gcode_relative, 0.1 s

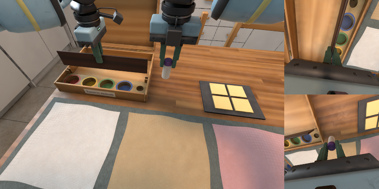R 561 -76 164, 0 0 -100, -16 -99 0, 24. L 644 153 120, 0 -1 -100, -99 16 0, 5. Base. Head 0 50. Camera 236 0 402, 64 0 -77, 0 -100 0

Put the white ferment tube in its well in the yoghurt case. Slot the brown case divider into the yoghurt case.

T1 G91 G1 X0.0 Y0.0 Z0.0 A0.0 B0.0 C0.0 S0.3
T2 G91 G1 X0.4 Y-0.2 Z-3.9 A-0.1 B0.0 C-0.2 S0.0
